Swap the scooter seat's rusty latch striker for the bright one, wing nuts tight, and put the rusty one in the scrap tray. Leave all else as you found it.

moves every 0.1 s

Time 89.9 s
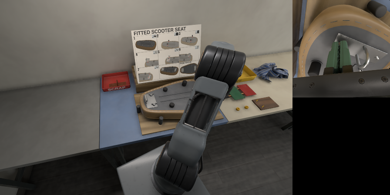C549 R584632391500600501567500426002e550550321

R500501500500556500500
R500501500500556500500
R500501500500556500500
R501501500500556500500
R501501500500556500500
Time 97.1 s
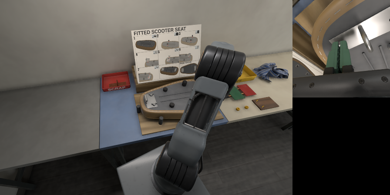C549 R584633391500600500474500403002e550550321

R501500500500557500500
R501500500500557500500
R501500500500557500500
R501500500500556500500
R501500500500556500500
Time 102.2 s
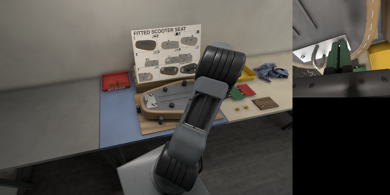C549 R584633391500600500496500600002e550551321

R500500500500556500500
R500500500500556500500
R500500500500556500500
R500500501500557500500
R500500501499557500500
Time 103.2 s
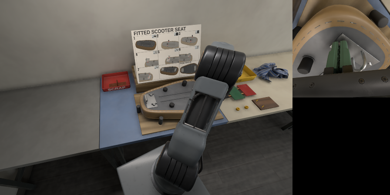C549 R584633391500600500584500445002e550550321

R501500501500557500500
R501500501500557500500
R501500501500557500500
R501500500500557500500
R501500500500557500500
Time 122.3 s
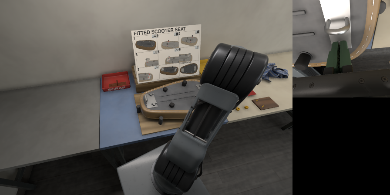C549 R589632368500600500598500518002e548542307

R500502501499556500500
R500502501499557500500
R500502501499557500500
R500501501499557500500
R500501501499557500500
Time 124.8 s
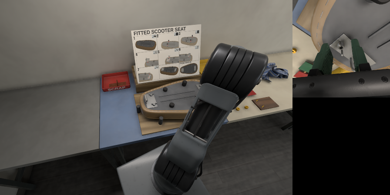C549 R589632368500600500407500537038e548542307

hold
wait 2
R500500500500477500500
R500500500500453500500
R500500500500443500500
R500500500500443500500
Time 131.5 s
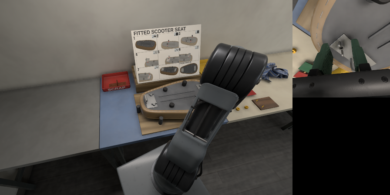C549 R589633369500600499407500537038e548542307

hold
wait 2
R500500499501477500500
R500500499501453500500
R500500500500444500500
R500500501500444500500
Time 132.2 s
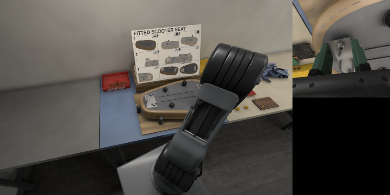C549 R589633368500600500403500474038e548542307

R500500500500444501500
R500500499500443501500
R500500500500443500500
R500500500500443500500
R500500500500443501500
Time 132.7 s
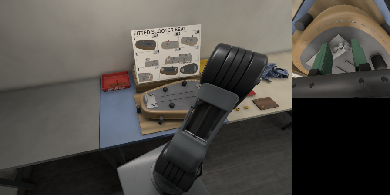C549 R589633368500600500474500403038e548542307

R500500500500443501500
R500500500501444500500
R500500500501444500500
R500500500500444500500
R500500500500443500500
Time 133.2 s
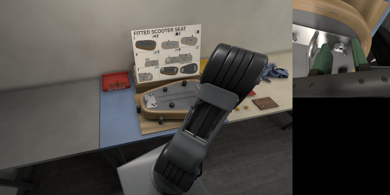C549 R589633368500600500571500429038e548542307

R500500500500443500500
R500499500500444500500
R500500500500444501500
R500500500500443501500
R500500500500443500500
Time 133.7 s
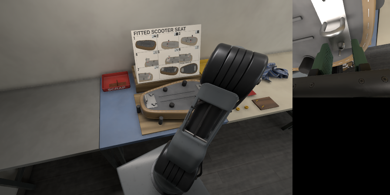C549 R589633368500600500597500526038e548542307

R500500500500443500500
R500500500500444500500
R500500500501443500500
R500500500501443500500
R500500499500443500462
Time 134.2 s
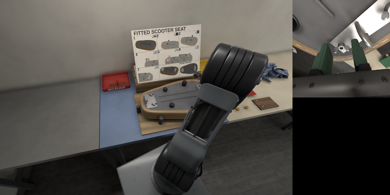C549 R589633368500600500536500593038e548542307

R500500500500443500500
R500500500500443501500
R500500500500443501500
R500500499500447500500
R500500499500467500500
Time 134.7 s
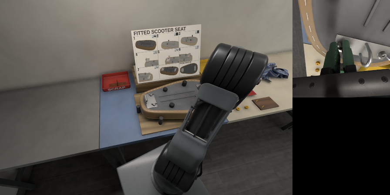C549 R589633368500600500434500575005e548542307

R500500499500492500500
R500500499500522500500
R500500499500545500500
R500500499500555500500
R500500499499557500500
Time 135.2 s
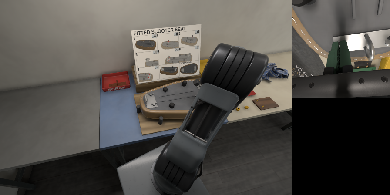C549 R589633368500600500487500599002e548542307

R500500499499558500500
R500500499499558500500
R500500499499558500500
R500500499499557500500
R500500499499557499500
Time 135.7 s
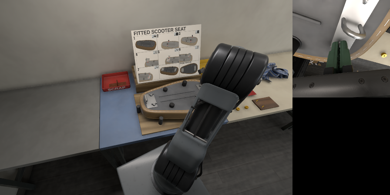C549 R589633368499600500579500561002e548542307

R500500499499557499500
R500500499499557499500
R500500499499556500500
R500500499499557500500
R500500499499557500500
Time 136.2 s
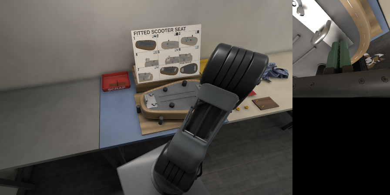C549 R589633368500600501592500461002e548542307

R500500499499557500500
R500500499499557500500
R500500499499557501500
R500500499499556501500
R500500499499556501500
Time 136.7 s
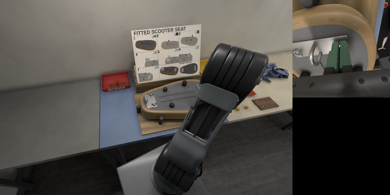C549 R589633368501600500513500401002e548542307

R500500499499557501500
R500500499499557500500
R500500499500556500500
R500500499500557500500
R500500499500557500500
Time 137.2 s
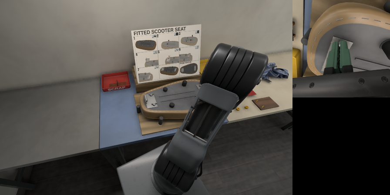C549 R589633368500600500421500439002e548542307

R500500499500557500500
R500500499500557500500
R500500499499557500500
R500500499499553500536
R500500499499533500500
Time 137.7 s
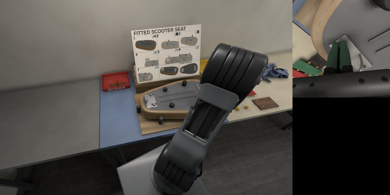C549 R589633368500600500406500533002e548542307

R500500499499512500500
hold
hold
R500500501500500500500
hold
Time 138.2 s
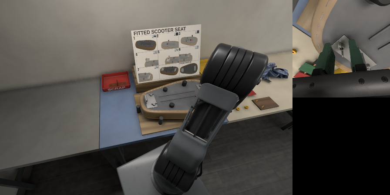C549 R589633368500600500407500538034e548542307

R500500500
hold
hold
hold
R500500500500476500500
R500500500500453500500
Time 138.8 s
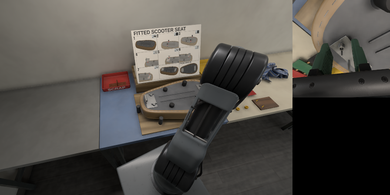C549 R589633368500600500401500515038e548542307

R500500500500444500500
R500500500500443501500
R500499500500444501500
R500500500501443500500
R500500500501443500500
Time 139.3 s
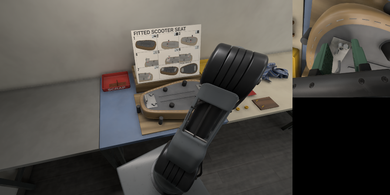C549 R589633368500600500437500422038e548542307

R500500500500443500500
R500499501500443500500
R500500501500443501500
R500500500500444501500
R500500500500444500500
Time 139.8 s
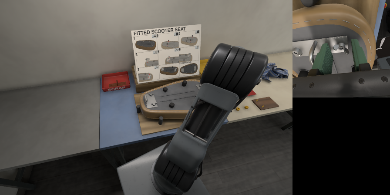C549 R589633368500600500536500407038e548542307

R500500500500444500500
R500500500500443500500
R500500500500443501500
R500499500500444501500
R500500500501444500500
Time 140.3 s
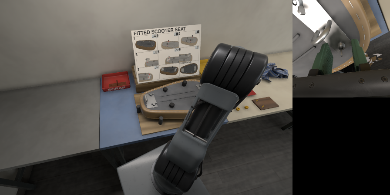C549 R589633368500600500599500485038e548542307

R500500500501444500500
R500500500500444500500
R500500500500443500500
R500500500500443500500
R500499500500443500500
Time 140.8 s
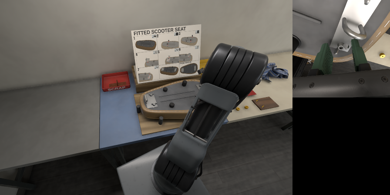C549 R589633368500600500571500571038e548542307

R500500500500444500500
R500500500500444501462
R500500500500443501500
R500500500501444500500
R499500500501444500500
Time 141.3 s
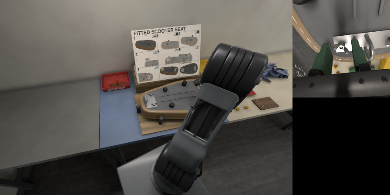C549 R589633368500600500465500593034e548542307

R500499500500447500500
R500500500500466500500
R500500500500491500500
R500500500500522500500
R500500500500545500500
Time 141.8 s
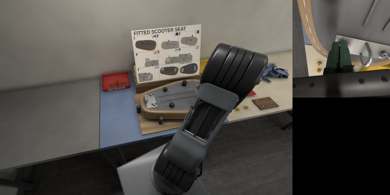C549 R589633368500600500441500581003e548542307

R500500500500555500500
R500500500500557500500
R500500500500557500500
R500500500500556500500
R500500500499557499500
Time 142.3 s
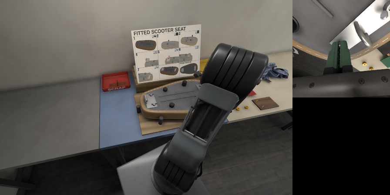C549 R589633368500600500548500588002e548542307

R500500500499557500500
R500500500499557499500
R500500500499556499500
R500500500499556500500
R500500500499556500500
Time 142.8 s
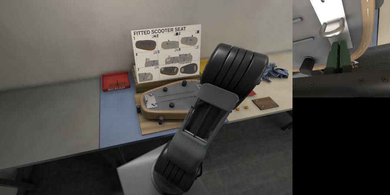C549 R589633368500600501600500503002e548542307

R500500500499557500500
R500500500499557500500
R500500500499557500500
R500500500499557500500
R500500500499557500500
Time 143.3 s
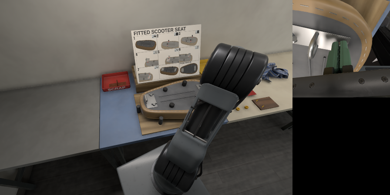C549 R589633368500600500552500414002e548542307

R500500500499557500500
R500500500500556501500
R500500500500557501500
R500500500500557500500
R500500500500557500500
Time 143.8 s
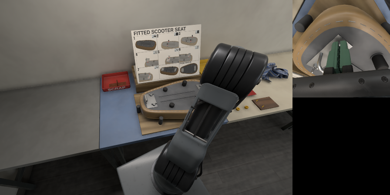C549 R589633368500600500452500412002e548542307

R500500500500557500500
R500500500500557500500
R500500500500557500500
R500500500499556500500
R500500500499557500500
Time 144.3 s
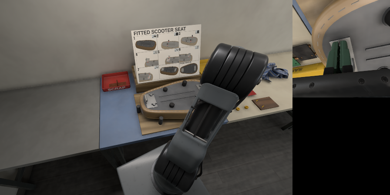C549 R589633368500600500401500487002e548542307

R500501500499553500536
R500500500499533499500
R500500500499512500500
hold
hold
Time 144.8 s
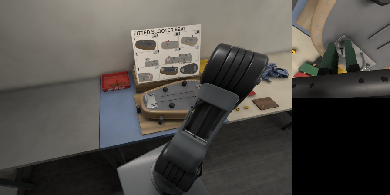C549 R589633368499600500407500537021e548542307

hold
hold
hold
hold
hold
R500500500500479500500
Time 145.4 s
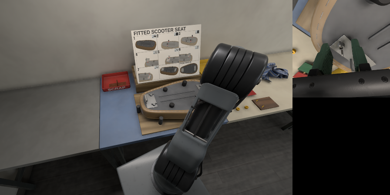C549 R589633368500600500406500534038e548542307

R500501500500457500500
R500501500501448500500
R500500500501448500500
R500499500500448500500
R500500500500447500500
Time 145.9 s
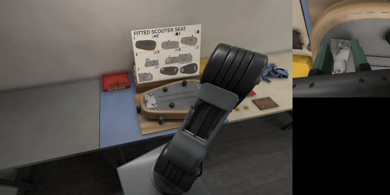C549 R589633368500600500413500451038e548542307

R500500500500448500500
R500500500500448501500
R500500501500448501500
R500500500500447500462
R500500500501447500500
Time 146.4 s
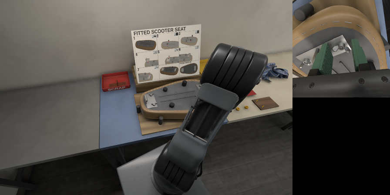C549 R589633368500600500501500400038e548542307

R500500500501448501500
R500500500500448500500
R500500500500451500500
R500500500500469500500
R500500500500492500500
